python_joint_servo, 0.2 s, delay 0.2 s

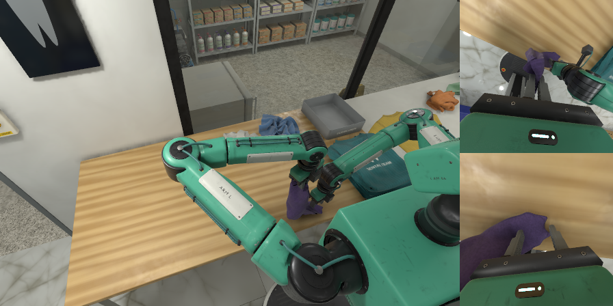R joints 81 30 -115 121 -112 66 -99, 390 -73 27, -3 7 -100, 28 -96 -7, 54. L joints 101 32 -92 133 97 -81 119, 370 59 272, 2 -9 -100, 31 -95 9, 7. Torso joints 675. Base. Camera -24 441 990, 64 -19 -74, -30 -95 -2
right.servo_j([1.409, 0.516, -2.000, 2.120, -1.959, 1.156, -1.730])
right.gripper.move(0.054)
left.servo_j([1.763, 0.558, -1.607, 2.330, 1.697, -1.417, 2.084])
left.gripper.move(0.007)
torso.move(0.675)
base.move(0.000, 0.000, 0.000)

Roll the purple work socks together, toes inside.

right.servo_j([1.395, 0.513, -2.007, 2.108, -1.974, 1.149, -1.730])
